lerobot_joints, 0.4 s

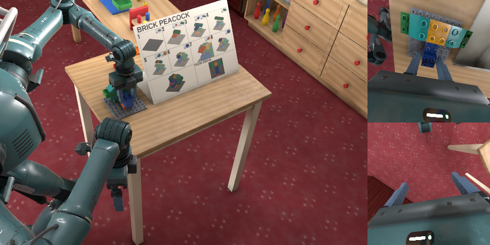R joints 109 46 -88 116 -72 98 -109, 382 -167 212, 0 0 -100, 0 100 0, 110. L joints 91 74 -97 120 88 -85 -14, 375 319 64, 0 0 -100, 87 49 0, 40. Torso joints 243. Base. Camera 462 -737 1077, 8 67 -74, 100 -6 6
{"right_j1.pos": 108.8, "right_j2.pos": 46.5, "right_j3.pos": -88.2, "right_j4.pos": 115.6, "right_j5.pos": -71.5, "right_j6.pos": 98.1, "right_j7.pos": -109.3, "right_grip.pos": 100, "left_j1.pos": 91.3, "left_j2.pos": 73.9, "left_j3.pos": -96.6, "left_j4.pos": 120.3, "left_j5.pos": 87.5, "left_j6.pos": -85.4, "left_j7.pos": -14.3, "left_grip.pos": 36, "t1.pos": 242.9, "forward.pos": 0.0, "left.pos": 0.0, "turn_left.pos": 0.0}

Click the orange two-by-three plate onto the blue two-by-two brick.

{"right_j1.pos": 108.8, "right_j2.pos": 46.5, "right_j3.pos": -88.2, "right_j4.pos": 115.6, "right_j5.pos": -71.5, "right_j6.pos": 98.1, "right_j7.pos": -109.3, "right_grip.pos": 100, "left_j1.pos": 91.4, "left_j2.pos": 73.7, "left_j3.pos": -96.5, "left_j4.pos": 120.2, "left_j5.pos": 87.6, "left_j6.pos": -85.7, "left_j7.pos": -14.2, "left_grip.pos": 40, "t1.pos": 243.3, "forward.pos": 0.2, "left.pos": -0.1, "turn_left.pos": 0.0}
